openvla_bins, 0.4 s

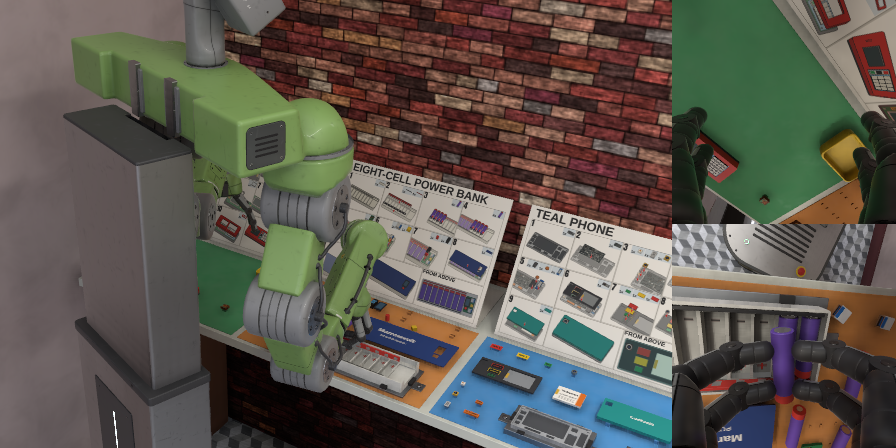R 1 242 1736, -21 84 50, -89 -38 26, 12, tips 18 -15 130, 18 14 130, -18 14 130, -18 -14 130. L -277 6 2026, -4 90 44, 96 -10 27, 126, tips 18 74 147, 18 -74 147, -18 -74 147, -18 74 147. Base. Camera 1029, 4 -89 -45

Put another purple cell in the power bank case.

135 133 123 128 145 139 0 128 128 128 128 128 128 128 128 128 128 128 128 128 128 128 128 128 128 255 128 128 128 128 128 128 128 128 128 128 128 128 128 128 128
